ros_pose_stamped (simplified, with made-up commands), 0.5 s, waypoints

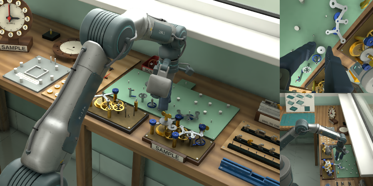R 623 -153 23, -14 -2 -99, -99 -10 14, 32. Base. Camera -617 -439 934, 79 24 -56, 32 -95 5
pose: {position: {x: 0.6233, y: -0.1525, z: 0.0228}, orientation: {x: 0.739, y: -0.670, z: -0.047, w: 0.053}}
gripper: {position: 0.0320}
base: {forward: 0.0000, left: 0.0000, turn_left: 0.000}

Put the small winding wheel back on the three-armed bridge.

pose: {position: {x: 0.6221, y: -0.1524, z: 0.0039}, orientation: {x: 0.739, y: -0.670, z: -0.049, w: 0.053}}
base: {forward: 0.0000, left: -0.0002, turn_left: 0.000}
